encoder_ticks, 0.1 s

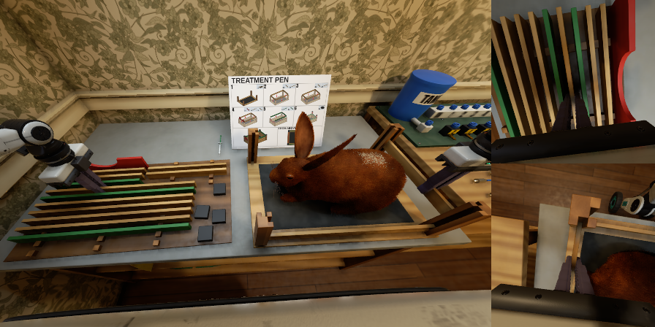R joints 120 85 -131 83 94 -79 -3, 387 -586 898, 0 0 -100, 0 100 0, 9. L joints 88 65 -108 73 95 -71 -81, 482 497 833, 0 0 -100, 100 3 0, 9. Torso joints 377. Base. Head -3 50. Camera 147 -4 1342, 64 -3 -76, -5 -100 0
3414,3012,555,2990,3118,1145,2009,9,3047,2787,819,2882,3127,1246,1129,9,377,0,0,2048,2013,2616

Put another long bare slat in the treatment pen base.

3342,2996,538,2976,3136,1236,2005,0,3049,2789,819,2884,3127,1242,1130,0,376,0,0,2048,2014,2615
